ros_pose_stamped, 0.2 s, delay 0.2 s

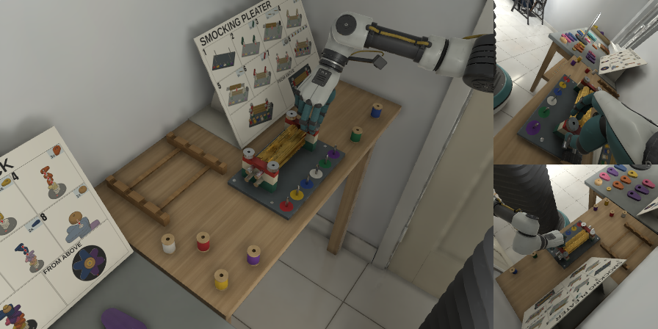R 448 -446 94, 3 5 -100, 49 87 5, 33, tips 15 23 124, 23 71 125, 6 71 125, -10 40 66, -22 39 59. Base. Camera 536 402 789, 6 -70 -71, -99 -12 3
pose: {position: {x: 0.4478, y: -0.4464, z: 0.0944}, orientation: {x: 0.256, y: 0.966, z: 0.025, w: 0.006}}
gripper: {position: 0.0326}
thumb: {thumb_x: 0.0152, thumb_y: 0.0230, thumb_z: 0.1244}
index: {index_x: 0.0234, index_y: 0.0707, index_z: 0.1252}
middle: {middle_x: 0.0063, middle_y: 0.0706, middle_z: 0.1250}
ring: {ring_x: -0.0099, ring_y: 0.0401, ring_z: 0.0660}
little: {little_x: -0.0218, little_y: 0.0395, little_z: 0.0594}
base: {forward: 0.0000, left: 0.0000, turn_left: 0.000}

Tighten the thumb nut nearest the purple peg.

pose: {position: {x: 0.4485, y: -0.4462, z: 0.0945}, orientation: {x: 0.256, y: 0.966, z: 0.025, w: 0.006}}
gripper: {position: 0.0213}
thumb: {thumb_x: 0.0153, thumb_y: 0.0297, thumb_z: 0.1244}
index: {index_x: 0.0235, index_y: 0.0648, index_z: 0.1252}
middle: {middle_x: 0.0063, middle_y: 0.0647, middle_z: 0.1250}
ring: {ring_x: -0.0099, ring_y: 0.0402, ring_z: 0.0661}
little: {little_x: -0.0209, little_y: 0.0397, little_z: 0.0593}
base: {forward: -0.0002, left: 0.0001, turn_left: 0.000}
